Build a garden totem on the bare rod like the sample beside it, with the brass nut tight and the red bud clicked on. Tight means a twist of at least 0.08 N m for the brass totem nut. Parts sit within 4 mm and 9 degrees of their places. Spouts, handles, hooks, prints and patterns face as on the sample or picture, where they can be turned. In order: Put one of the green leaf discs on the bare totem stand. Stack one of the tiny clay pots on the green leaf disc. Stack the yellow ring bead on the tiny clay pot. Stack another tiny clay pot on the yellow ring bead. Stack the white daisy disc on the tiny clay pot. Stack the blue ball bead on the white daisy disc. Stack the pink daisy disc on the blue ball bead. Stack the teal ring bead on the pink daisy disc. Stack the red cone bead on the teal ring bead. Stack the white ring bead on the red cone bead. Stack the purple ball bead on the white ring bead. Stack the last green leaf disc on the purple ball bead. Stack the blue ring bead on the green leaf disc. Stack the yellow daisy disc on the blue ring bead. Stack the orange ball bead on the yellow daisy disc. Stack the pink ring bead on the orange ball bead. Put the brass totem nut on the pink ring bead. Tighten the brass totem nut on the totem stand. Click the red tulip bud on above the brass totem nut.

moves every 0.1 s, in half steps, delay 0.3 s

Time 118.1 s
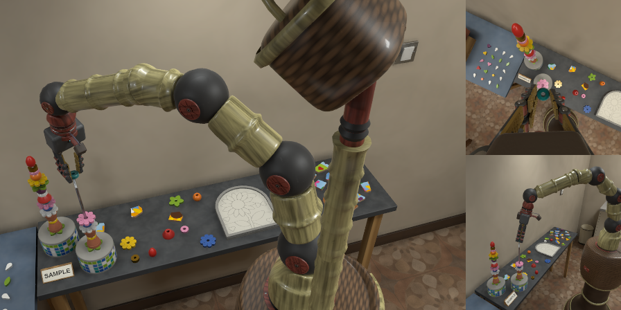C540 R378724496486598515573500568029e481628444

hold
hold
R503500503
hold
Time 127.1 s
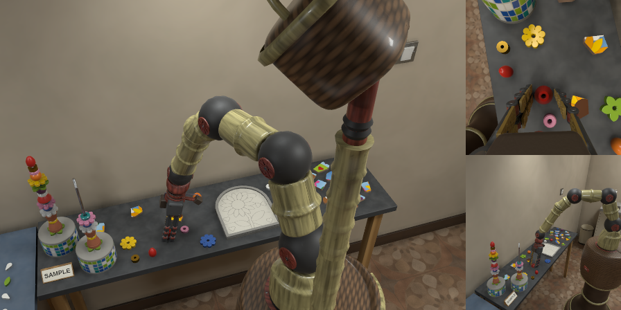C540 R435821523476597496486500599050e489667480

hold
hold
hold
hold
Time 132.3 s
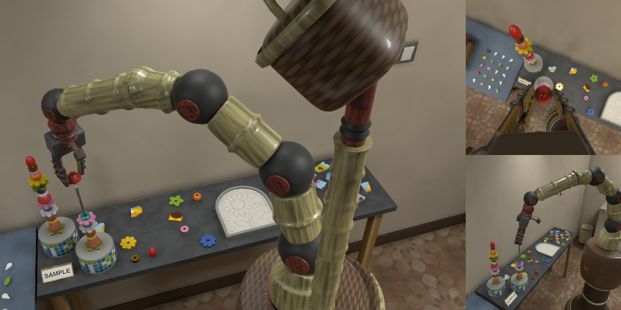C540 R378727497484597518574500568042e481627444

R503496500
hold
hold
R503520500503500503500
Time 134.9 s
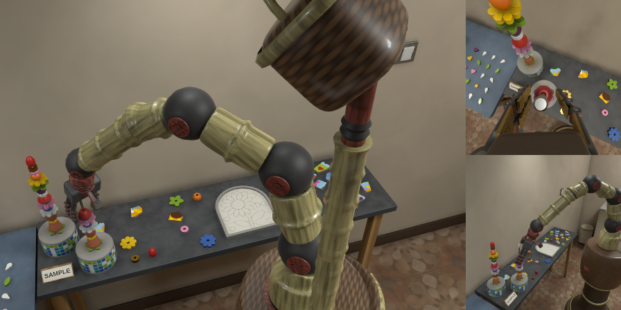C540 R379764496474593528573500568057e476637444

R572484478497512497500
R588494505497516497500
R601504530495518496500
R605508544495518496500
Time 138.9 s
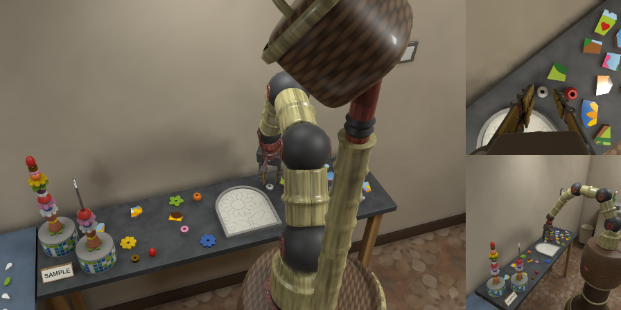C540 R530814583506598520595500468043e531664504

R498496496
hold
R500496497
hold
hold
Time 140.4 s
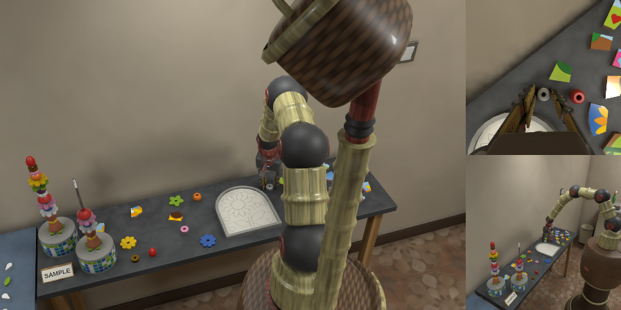C540 R530821583506598520595500468038e531669507

hold
hold
hold
hold
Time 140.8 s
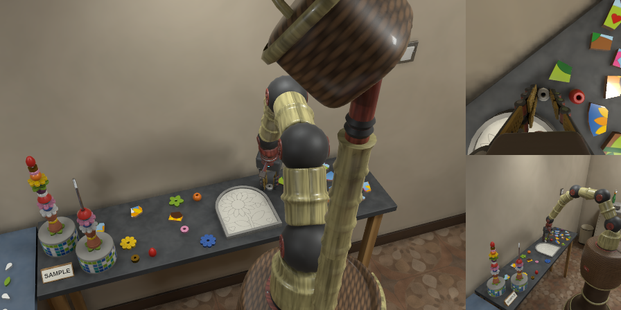C540 R530821583506598519595501468030e531669507

hold
R497474495501498498500
R489448491501494498500
R465426480500488500500
R439426463500484500500
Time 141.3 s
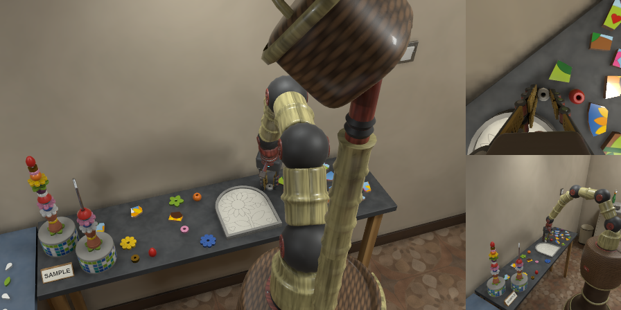C540 R529820583506598520595500469029e531668506

R422432453500484500500
R416440448497486500500
R413444448497486500500
R411446446499484502500
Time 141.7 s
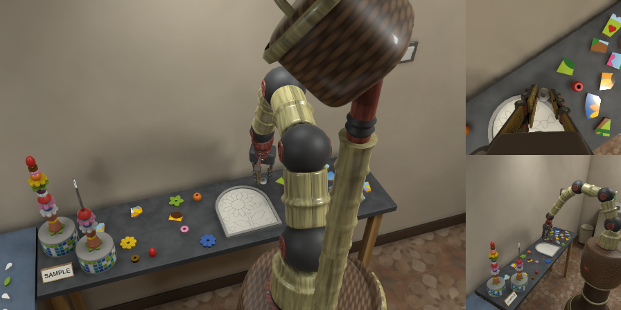C540 R518805576505598521598500479029e525655498

R413446445499484502500
R413446445499484502500
R413444445499482502500
R413442445499480502500
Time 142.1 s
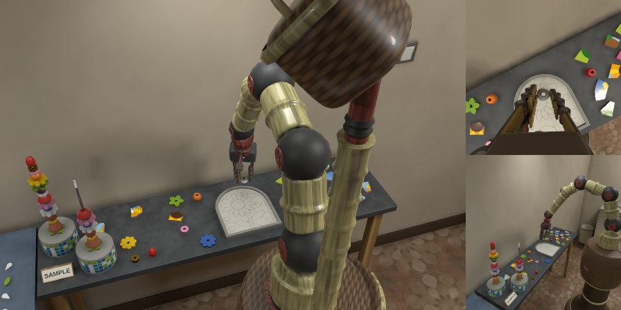C540 R502795567503598521599500488029e519648490

R414438446499480502500
R416436448499480502500
R416436448499478502500
R416436448497478500500
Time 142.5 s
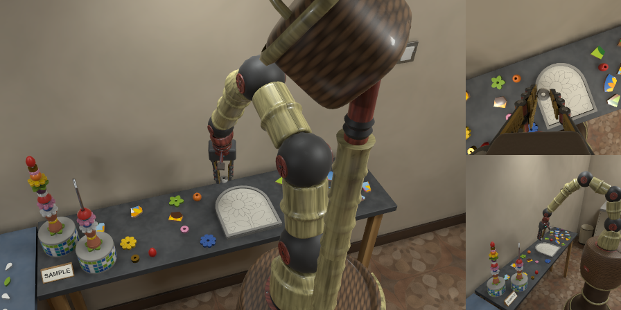C540 R483784556500598521600500502029e512639479

R417434449497480500500
R417434449499480502500
R417436446499480502500
R416434448499482502500
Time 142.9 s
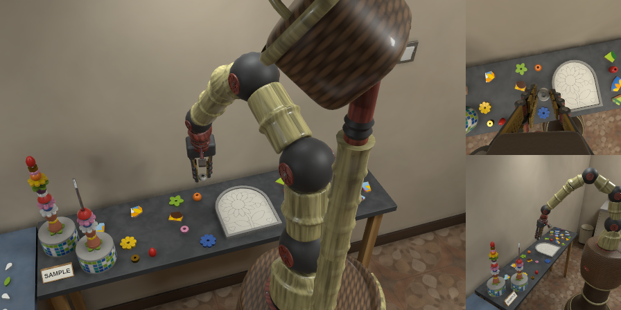C540 R465771545497598521599499517029e508632468

R414436449499482502500
R413438448499482502500
R414438446500484500500
R413438448500484500500
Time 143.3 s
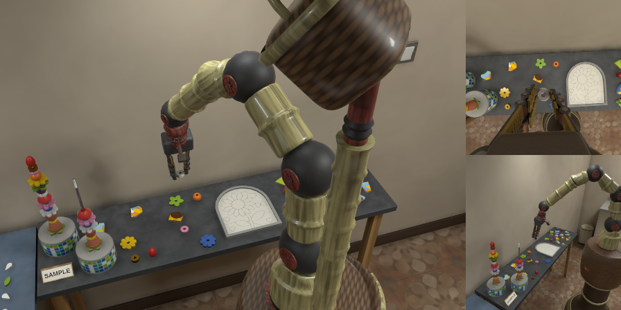C540 R447758535494598520595500530029e505626459

R413440448499484502500
R413444448499484502500
R411446446499484502500
R411446446499486502500
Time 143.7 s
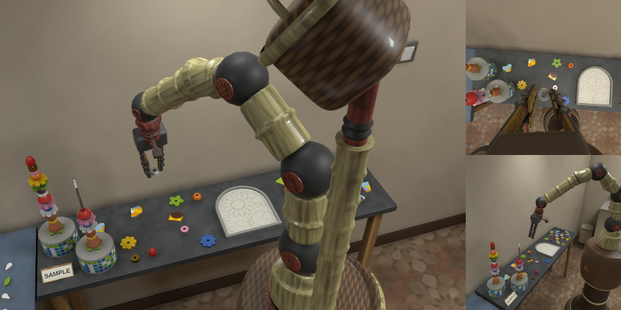C540 R426744523492598519590499543029e500622451

R411450446499486502500
R410450445499486502500
R410454445499486502500
R410456448500486503500
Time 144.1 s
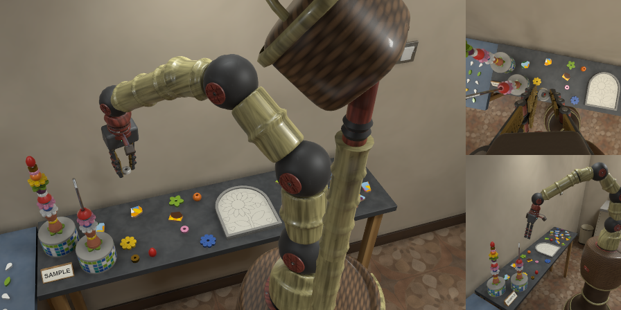C540 R407733512490598518585499553029e494622447

R416466450500486503500
R426474454500486500500
R445486465500486500500
R465498480499486502500
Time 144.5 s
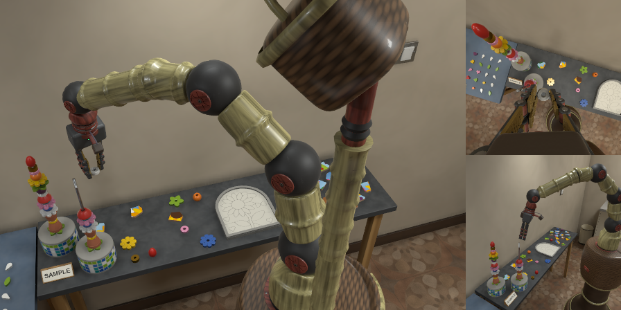C540 R387725501488598517579500561029e485624445

R487500491
hold
hold
R504498501
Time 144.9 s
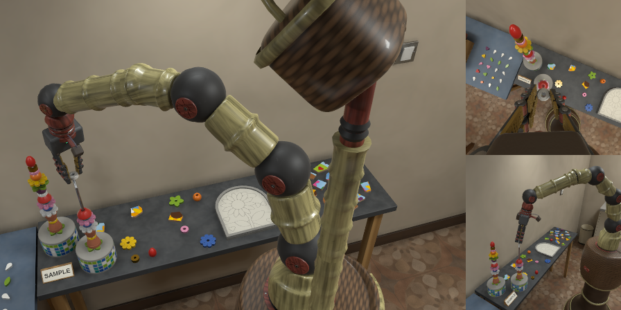C540 R378724496486598515574500568029e480627444

hold
hold
hold
hold
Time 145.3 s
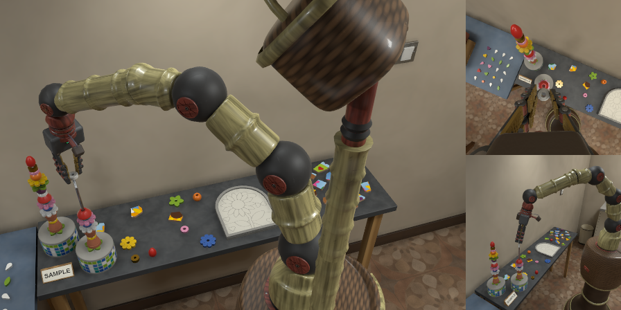C540 R378724496486598515574500568029e480626444

R504494501
R506496502
hold
hold
hold
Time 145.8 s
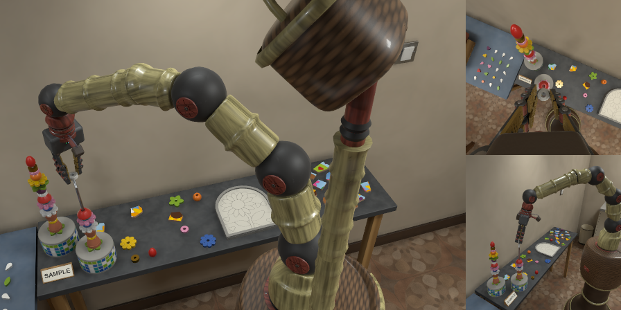C540 R378724496486598515574500568029e481626444

hold
R503500500
R503502500
R503504500
R503504500
R503506500
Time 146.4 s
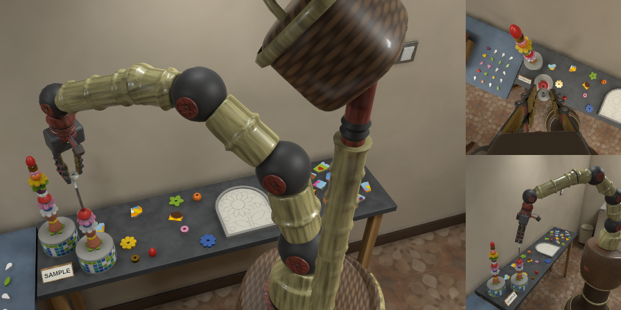C540 R379725496486598515574500568029e480627444

R503506500
R503506500
R504508498
R504510498
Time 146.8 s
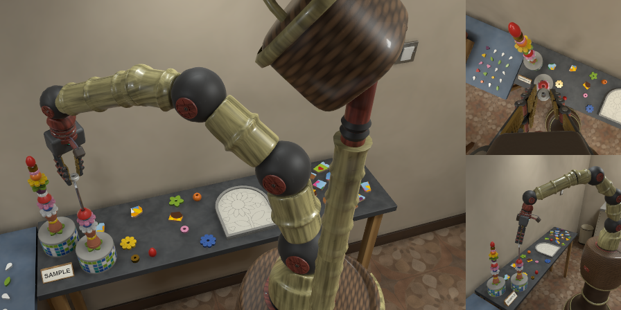C540 R378726496486598515574500568029e480627445

R504510498
hold
hold
hold
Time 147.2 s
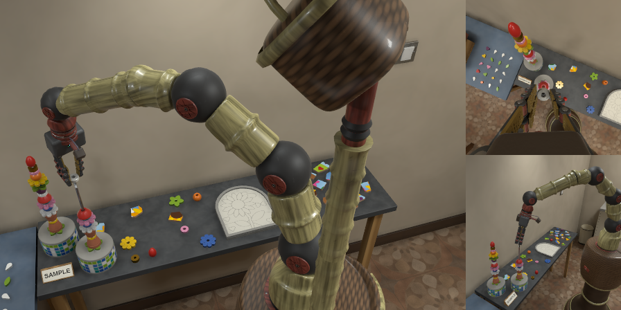C540 R378728496485598515574500568029e480627445

R507518498502500501500
R505540497505500504500
R505564497508500507500
R505574497512500511500
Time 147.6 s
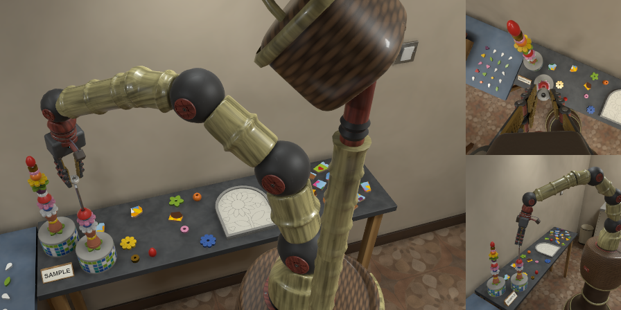C540 R378728496485598515574500568029e480627445

R505578497514500512500
R503572497511500512500
R503564497506500508500
R503554500
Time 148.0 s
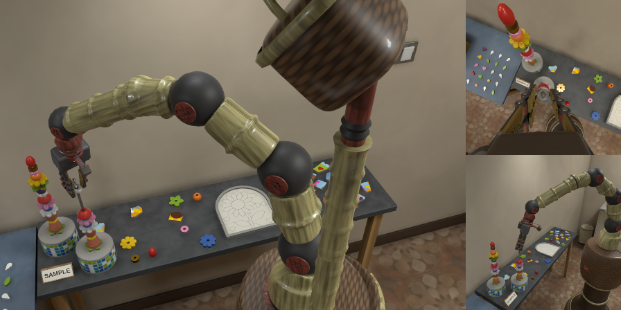C540 R379743496480596522574500568029e479630443

R503540500
R503528500
R503512500
R503500500500500500516
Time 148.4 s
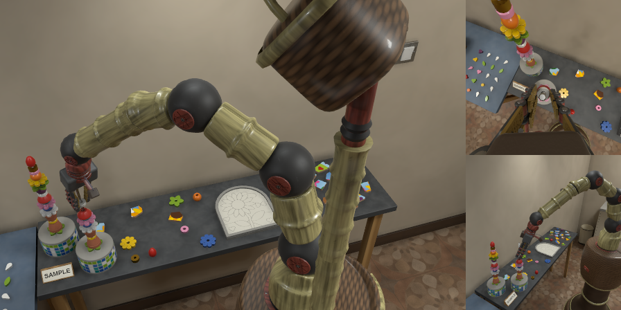C540 R379756496476594526574500567029e477634444

hold
hold
R503496500
hold
